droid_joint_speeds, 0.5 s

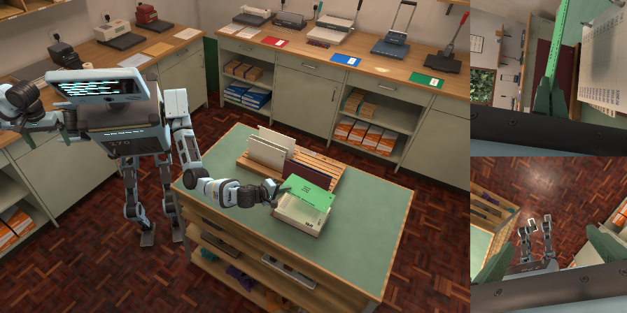R joints 164 40 -85 98 -49 115 -111, 382 -202 434, 0 0 -100, 0 -100 0, 110. L joints 84 5 40 69 -97 -74 -29, 513 679 178, -30 92 -26, 12 -23 -97, 1. Torso joints 370. Base. Camera 1313 334 1166, -72 11 -69, 15 99 0

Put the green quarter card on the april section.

[0.00, 0.00, 0.00, 0.00, 0.00, 0.00, 0.00, 0.00, -0.24, 0.09, -0.14, -0.35, -0.20, -0.03, 0.36, 1.00, 0.000, 0.000, 0.000, 0.000]
